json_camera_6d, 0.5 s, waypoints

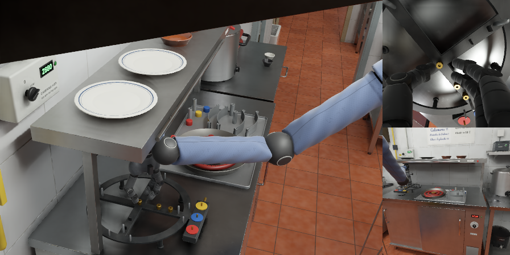R -168 236 1500, -7 85 52, 82 -25 51, 32, tips 0 -33 180, 15 21 178, -15 21 178. Base. Camera 1070, 5 -86 -51
{"arm": {"position": [-0.168, 0.236, 1.500], "rotation": [-0.561, -0.469, 0.682, 0.825, -0.245, 0.510], "gripper": 0.032, "thumb": [0.000, -0.033, 0.180], "index": [0.015, 0.021, 0.178], "middle": [-0.015, 0.021, 0.178]}, "base": [0.000, 0.000, 0.000]}

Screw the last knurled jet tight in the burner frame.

{"arm": {"position": [-0.177, 0.255, 1.497], "rotation": [-0.565, -0.439, 0.699, 0.824, -0.262, 0.502], "gripper": 0.021, "thumb": [0.000, -0.023, 0.177], "index": [0.015, 0.021, 0.178], "middle": [-0.015, 0.021, 0.178]}, "base": [0.000, 0.000, -0.001]}
